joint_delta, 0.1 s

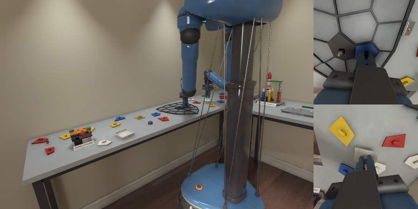R joints 17 -7 120 0 -113 -130, 363 -302 67, 0 0 -100, 92 40 0, 12. L joints -39 14 88 0 -101 32, 421 -62 26, 1 0 -100, -12 -99 0, 12. Torso joints 700. Base. Camera -644 957 445, 80 -53 -26, -57 -82 -8

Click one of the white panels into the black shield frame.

R500506494500498500488 L502500469501527499488 T499 B500500500
